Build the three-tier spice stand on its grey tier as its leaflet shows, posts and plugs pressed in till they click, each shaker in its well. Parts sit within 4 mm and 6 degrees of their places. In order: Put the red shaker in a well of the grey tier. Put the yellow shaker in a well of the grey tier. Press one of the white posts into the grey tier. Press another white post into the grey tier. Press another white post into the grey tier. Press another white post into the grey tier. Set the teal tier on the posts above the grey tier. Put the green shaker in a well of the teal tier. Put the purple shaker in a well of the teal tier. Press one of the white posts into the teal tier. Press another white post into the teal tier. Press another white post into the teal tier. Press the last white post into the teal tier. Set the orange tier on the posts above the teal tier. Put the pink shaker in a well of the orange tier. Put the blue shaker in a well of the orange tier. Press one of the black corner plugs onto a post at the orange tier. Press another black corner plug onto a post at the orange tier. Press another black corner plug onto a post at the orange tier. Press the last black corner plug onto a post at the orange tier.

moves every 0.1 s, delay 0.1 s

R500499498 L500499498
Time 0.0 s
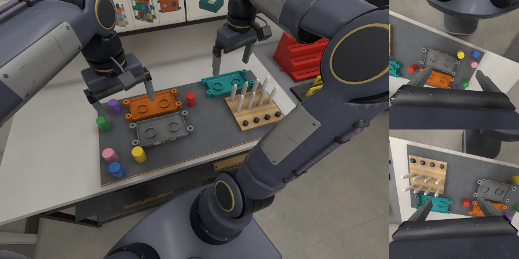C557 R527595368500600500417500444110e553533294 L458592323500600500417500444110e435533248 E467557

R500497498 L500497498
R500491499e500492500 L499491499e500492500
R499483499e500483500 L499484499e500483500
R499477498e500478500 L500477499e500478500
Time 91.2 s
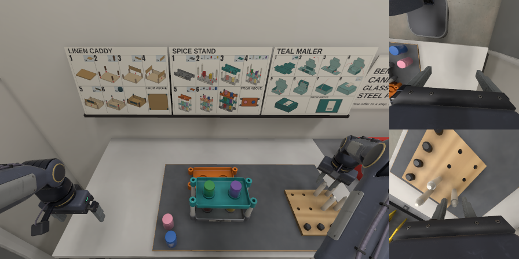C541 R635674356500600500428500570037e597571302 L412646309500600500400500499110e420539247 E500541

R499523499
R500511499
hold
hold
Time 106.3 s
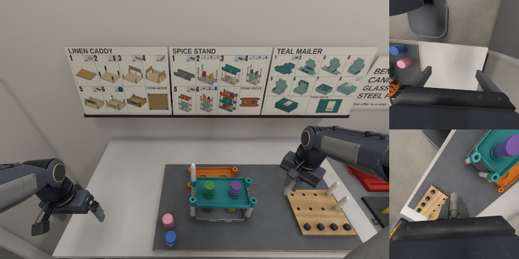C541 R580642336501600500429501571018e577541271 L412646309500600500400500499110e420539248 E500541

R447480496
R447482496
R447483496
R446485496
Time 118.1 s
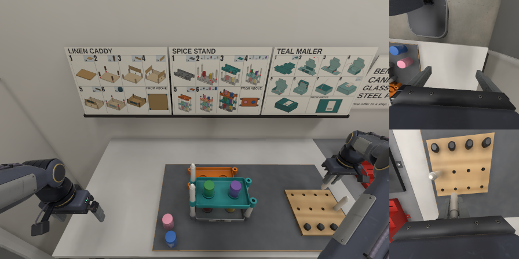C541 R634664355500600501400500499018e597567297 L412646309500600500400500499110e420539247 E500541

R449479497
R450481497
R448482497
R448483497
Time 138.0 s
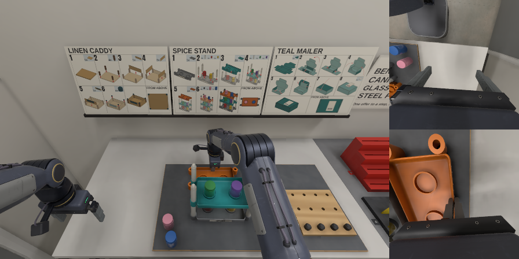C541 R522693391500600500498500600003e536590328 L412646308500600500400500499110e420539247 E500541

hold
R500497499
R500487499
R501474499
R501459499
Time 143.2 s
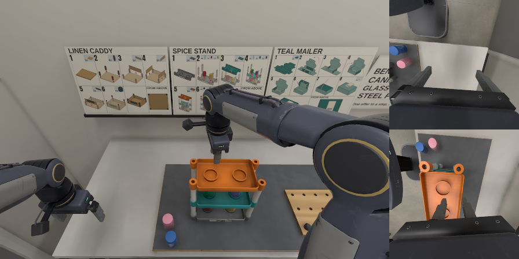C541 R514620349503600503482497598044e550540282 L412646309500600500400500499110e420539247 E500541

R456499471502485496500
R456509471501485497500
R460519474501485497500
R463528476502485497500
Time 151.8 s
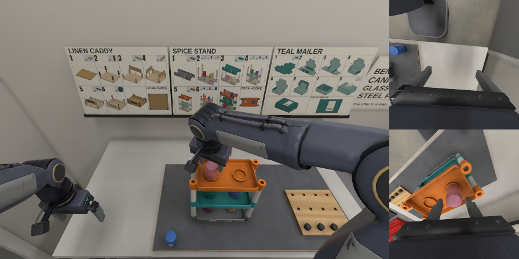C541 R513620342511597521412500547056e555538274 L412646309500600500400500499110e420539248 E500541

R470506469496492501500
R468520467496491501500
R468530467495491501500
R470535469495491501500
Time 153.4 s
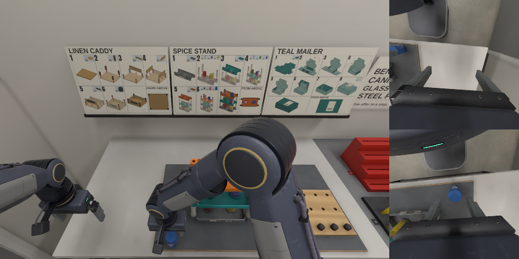C541 R479674308501600500400501500062e522552294 L413646309500600500400500499110e421539248 E500541

R501500499500500501500
hold
R501499499
R500504500
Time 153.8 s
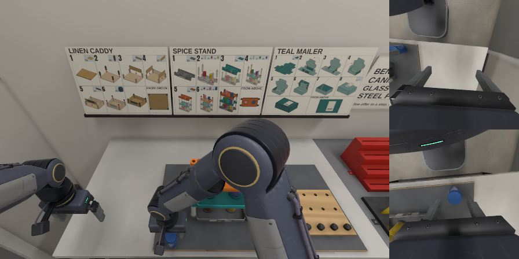C541 R478676308500600500400500499062e521553295 L413646309500600500400500499110e421539248 E500541

R499512500
R499519500
R500525499
R501524499e486516510
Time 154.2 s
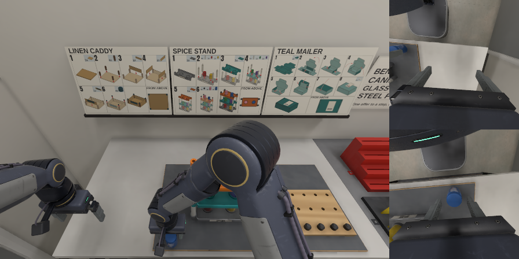C541 R478681308500600500400500499062e518556297 L413646309500600500400500499110e421539248 E500541

R501519499
R501512499
hold
hold
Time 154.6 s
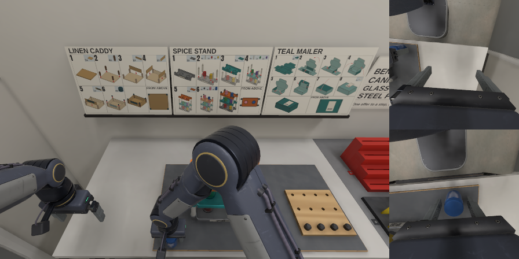C541 R478690308500600500400500499062e513561299 L413646309500600500400500499110e421539248 E500541

hold
R501499499500500500460
R501499499500500500460
R501499499500500500460
R501500499500500500460
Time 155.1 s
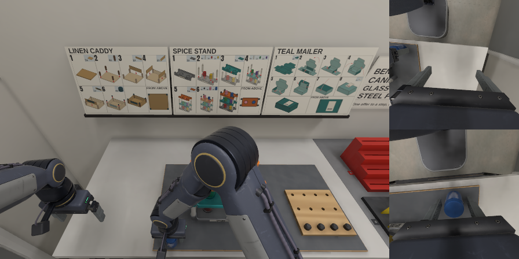C541 R478690308500600500400500499056e513561300 L413646309500600500400500499110e421539248 E500541

R501500499500500500460
hold
R501494499
R501483499
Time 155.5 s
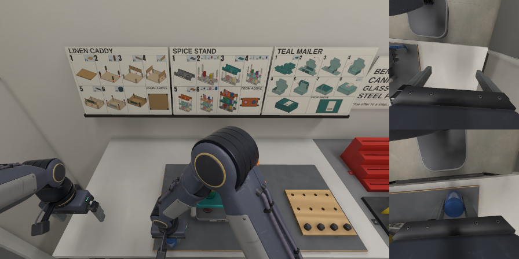C541 R478690308500600500400500499041e513561300 L413646309500600500400500499110e421539248 E500541

R501469499
R502456500
R503448501
R505446501
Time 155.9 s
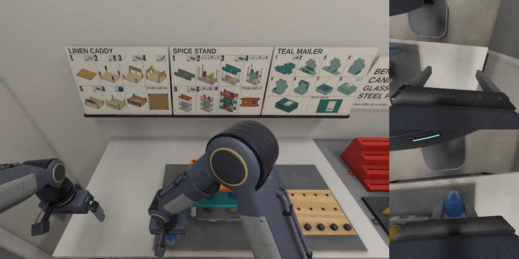C541 R478678308500600500400500499041e520554296 L413646309500600500400500499110e421539248 E500541

R506446502
R507446503
R510448504
R512448505
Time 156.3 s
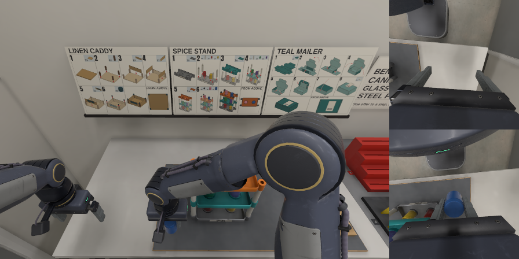C541 R480655310500600500400500499041e535544288 L413646309500600500400500499110e421539248 E500541

R515449507
R517451508
R521452510
R525454512
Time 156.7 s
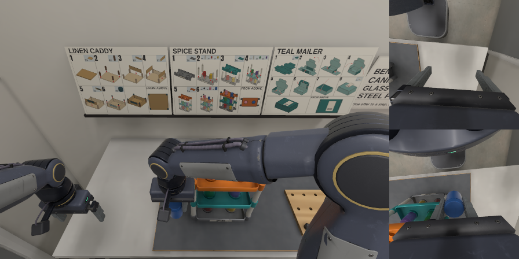C541 R486633313500600500400500499041e548540280 L412646309500600500400500499110e421539248 E500541

R530458515500500500500
R534462518
R538470520
R542477522
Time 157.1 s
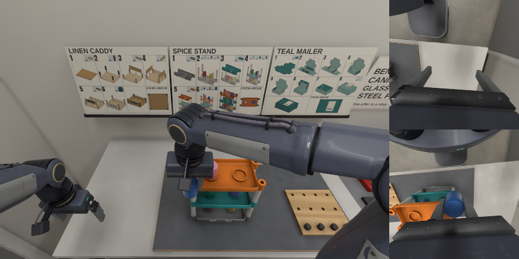C541 R498615320499600500400499499041e559538274 L412646309500600500400500499110e420539248 E500541

R546485524
R546494524
R546504524
R546512524
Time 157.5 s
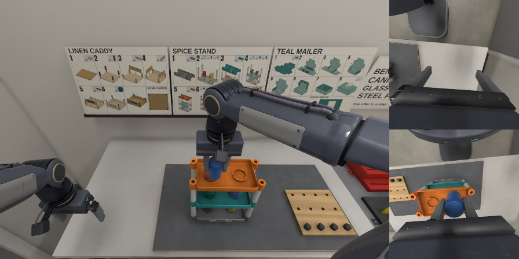C541 R516609330499600500400499499041e566538271 L412646309500600500400500499110e420539248 E500541

R542520521
R537527518
R526527513
R514522507
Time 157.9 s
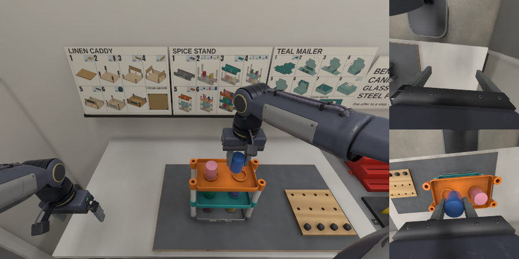C541 R534617340500600499400500499041e569539273 L412646309500600500400500499110e420539248 E500541

R506515502
hold
hold
hold
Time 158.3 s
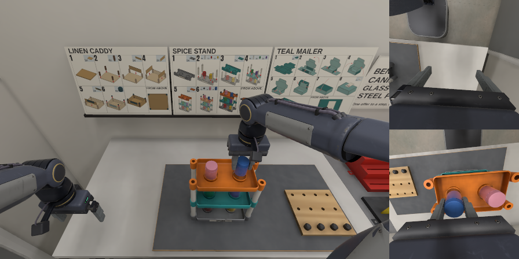C541 R538624342500600500400500499041e570540275 L412646309500600500400500499110e420539247 E500541

hold
R501503499
R502507498
R502510498
R501510499
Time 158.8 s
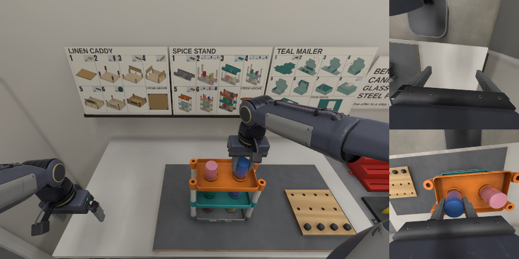C541 R538625342500600500400500499041e570540275 L412646309500600500400500499110e420539248 E500541

R501508499
R500506499
R500504499
R500502499
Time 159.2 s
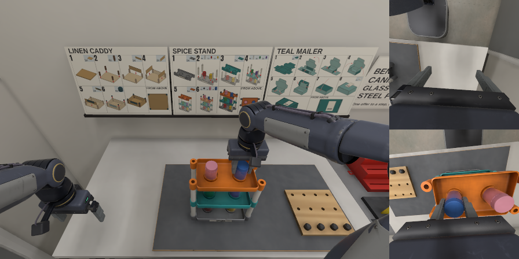C541 R538629342500600500400500499041e569540276 L412646309500600500400500499110e420539248 E500541

hold
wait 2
R501499499500500500514
hold
hold
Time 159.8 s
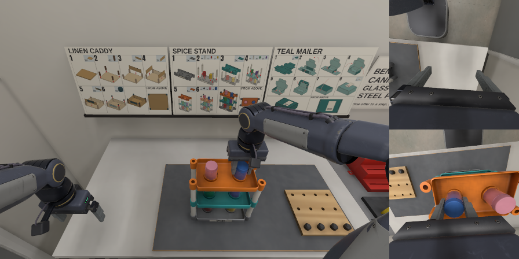C541 R538630342500600500400500499041e569541277 L412646309500600500400500499110e420539248 E500541

R500500498
hold
hold
R500493499
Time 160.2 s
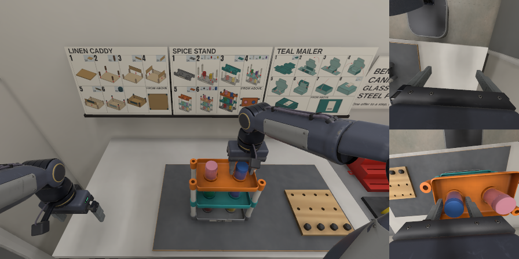C541 R538630342500600500400500499055e569541277 L412646309500600500400500499110e420539248 E500541

R500483499
R503471498501500501485
R509462497
R520467494500500500500
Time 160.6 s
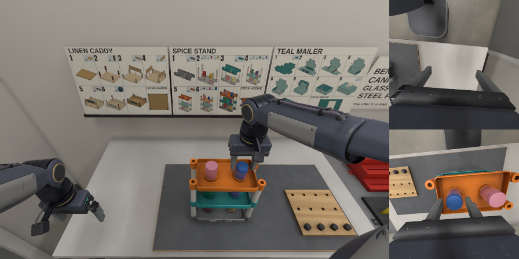C541 R539621341499600500400499499055e570540274 L412646309500600500400500499110e420539247 E500541

R532483490
R542501487
R546514486
R546522486
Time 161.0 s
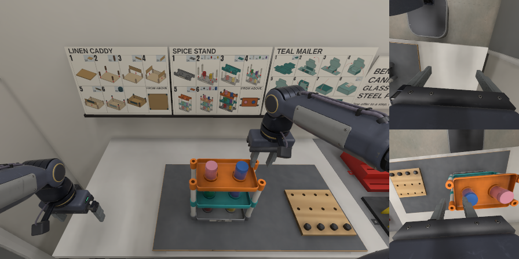C541 R553616338499600500400499499040e575539266 L412646309500600500400500499110e420539248 E500541

R543527486
R543531486
R542533487
R539533487
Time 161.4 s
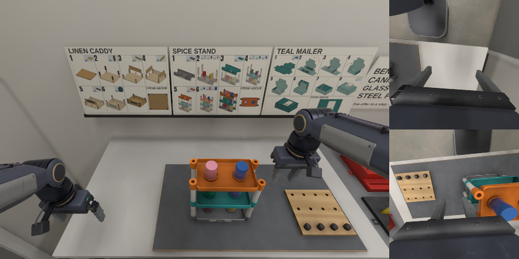C541 R572629332499600500400499499040e578539261 L412646309500600500400500499110e420539248 E500541

R537534488
R537536488
R535537489
R534538489
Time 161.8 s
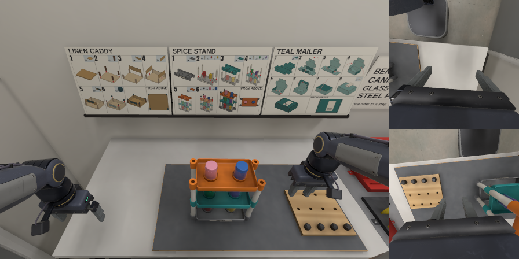C541 R588644328499600500400499499040e579540264 L412646309500600500400500499110e420539248 E500541

R534539490
R532540490
R530542490
R526543491501500499500
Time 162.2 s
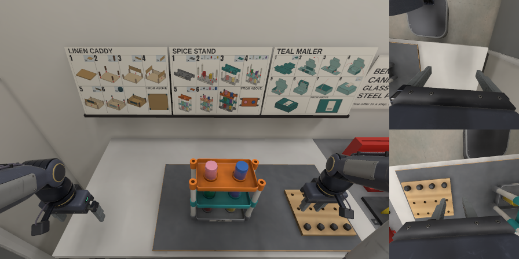C541 R602662324499600499400499499040e583544274 L412646309500600500400500499110e420539248 E500541

R521542493
R515537494
R509527497
R504516498
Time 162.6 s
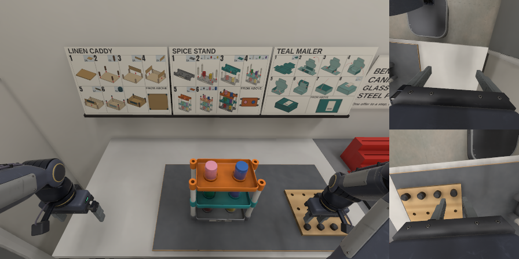C541 R610679322499600500400499499040e590552285 L412646309500600500400500499110e420539248 E500541

hold
R499500499
hold
hold
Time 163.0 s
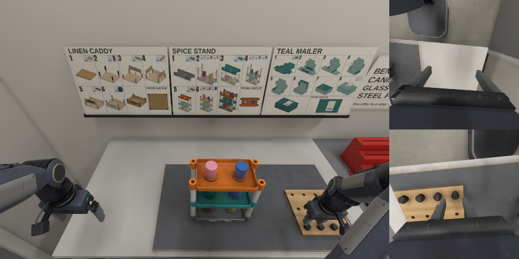C541 R610682321500600500400500499040e591555288 L412646309500600500400500499110e420539248 E500541

hold
hold
R499499499
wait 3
R499509498
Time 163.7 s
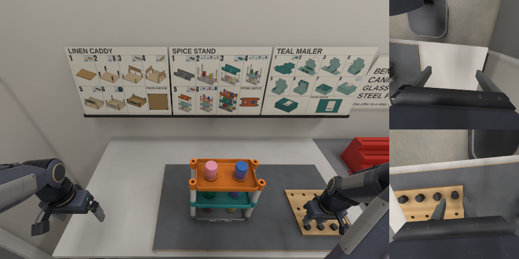C541 R610682321500600500400500499040e591555288 L412646309500600500400500499110e420539248 E500541

R497519498
R498522498
R499517498
R500509498
